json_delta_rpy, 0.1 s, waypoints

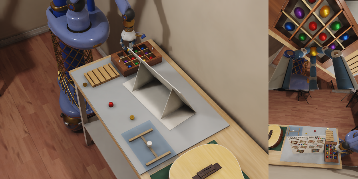R 393 171 88, 0 0 -100, 21 -98 0, 21, tips 0 -19 147, 17 10 146, -15 8 147. Base. Camera 1756 -648 1441, -57 36 -73, 53 85 0

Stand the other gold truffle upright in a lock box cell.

{"arm": {"position": {"x": -0.1, "y": 0.0, "z": -14.0}, "grip": 0.03, "thumb": {"thumb_x": 0.0, "thumb_y": 4.3, "thumb_z": -2.2}, "index": {"index_x": -3.0, "index_y": -2.1, "index_z": -0.9}, "middle": {"middle_x": 5.2, "middle_y": -2.9, "middle_z": -2.6}}, "base": {"forward": 0.0, "left": 0.1, "turn_left": 0.0}}
